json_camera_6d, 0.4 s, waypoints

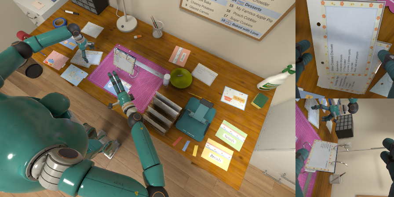R -168 -79 740, -49 -75 44, 1 -51 -86, 119, tips 0 -69 146, 12 67 147, -12 67 147. L -442 -336 1093, 2 35 94, -15 93 -34, 108, tips 0 63 145, 12 -62 146, -12 -62 146. Base. Camera 948, -1 -35 -94
{"right": {"position": [-0.168, -0.079, 0.740], "rotation": [-0.872, 0.415, -0.261, 0.012, -0.513, -0.858], "gripper": 0.119, "thumb": [0.000, -0.069, 0.146], "index": [0.012, 0.067, 0.147], "middle": [-0.012, 0.067, 0.147]}, "left": {"position": [-0.442, -0.336, 1.093], "rotation": [0.988, 0.136, -0.069, -0.151, 0.928, -0.341], "gripper": 0.108, "thumb": [0.000, 0.063, 0.145], "index": [0.012, -0.062, 0.146], "middle": [-0.012, -0.062, 0.146]}, "base": [0.000, 0.000, 0.000]}

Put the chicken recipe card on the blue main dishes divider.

{"right": {"position": [-0.168, -0.079, 0.740], "rotation": [-0.872, 0.415, -0.261, 0.012, -0.513, -0.858], "gripper": 0.119, "thumb": [0.000, -0.069, 0.146], "index": [0.012, 0.068, 0.146], "middle": [-0.012, 0.068, 0.146]}, "left": {"position": [-0.445, -0.326, 1.117], "rotation": [0.990, 0.128, -0.066, -0.142, 0.929, -0.342], "gripper": 0.109, "thumb": [0.000, 0.064, 0.145], "index": [0.012, -0.063, 0.146], "middle": [-0.012, -0.063, 0.146]}, "base": [0.000, 0.000, 0.000]}
